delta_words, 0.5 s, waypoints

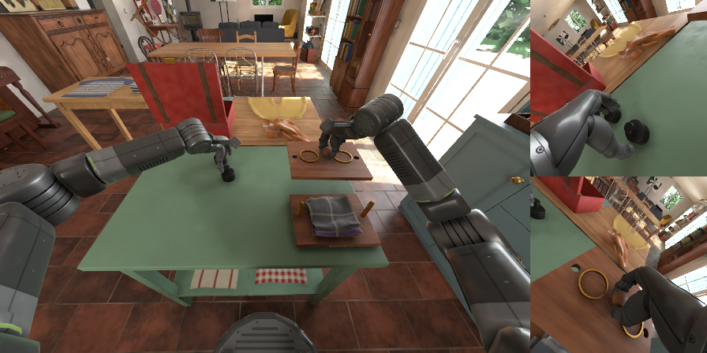R 207 367 472, -1 100 6, -18 -6 98, 20, tips 15 29 124, 24 63 125, 7 64 125, -10 42 56, -22 42 51. L -151 433 511, 1 99 10, -13 11 -99, 77, tips 14 -1 124, 21 -93 126, 4 -92 125, -12 -93 121, -28 -93 108. Base. Head 0 40. Camera 529, 0 71 70, 100 0 0

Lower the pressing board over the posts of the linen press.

R right 5 up 1 near 106 tipaway 0 close 14t502519494i498490497m500490496r501499501l501499501 L down 1 tipaway 0t501501500i500500500m500500500l500499500 B500500500 E504497
